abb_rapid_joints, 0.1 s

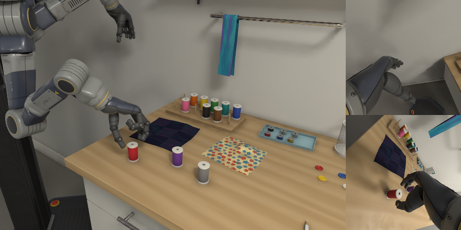R joints 91 10 -48 117 38 -90 -66, 388 -386 967, 20 -28 -94, 86 50 3, 46, tips 15 16 124, 24 77 125, 6 77 125, -10 40 66, -21 39 60. L joints -89 83 61 108 -114 -91 40, 384 91 1170, 4 -6 -100, -46 -88 4, 96, tips 15 12 123, 21 -106 124, 4 -106 125, -13 -107 122, -28 -104 102. Torso joints 658. Camera 401 -1060 1364, 14 89 -43, 99 -15 0
T_ROB_R: MoveAbsJ [90.8,10.1,-48.0,117.0,37.8,-89.7,-66.1], vmax, fine, tool0;
T_ROB_R: g_MoveTo 46.2;
T_ROB_R: Set_thumb [15.1,16.1,124.3];
T_ROB_R: Set_index [23.5,77.3,125.4];
T_ROB_R: Set_middle [5.9,77.3,125.2];
T_ROB_R: Set_ring [-10.1,40.0,65.9];
T_ROB_R: Set_little [-21.4,39.0,59.5];
T_ROB_L: MoveAbsJ [-89.5,83.4,61.3,108.4,-114.0,-90.8,39.9], vmax, fine, tool0;
T_ROB_L: g_MoveTo 96.0;
T_ROB_L: Set_thumb [15.0,12.0,123.1];
T_ROB_L: Set_index [21.1,-105.7,124.2];
T_ROB_L: Set_middle [4.0,-106.2,125.3];
T_ROB_L: Set_ring [-12.6,-106.9,121.5];
T_ROB_L: Set_little [-28.2,-104.4,102.2];
Set_torso [658.4];

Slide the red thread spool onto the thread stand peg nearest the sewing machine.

T_ROB_R: MoveAbsJ [90.3,7.1,-46.6,115.3,36.3,-87.8,-69.9], vmax, fine, tool0;
T_ROB_R: g_MoveTo 39.2;
T_ROB_R: Set_thumb [15.1,20.1,124.3];
T_ROB_R: Set_index [23.5,72.3,125.4];
T_ROB_R: Set_middle [5.9,72.3,125.2];
T_ROB_R: Set_little [-21.1,39.2,59.6];
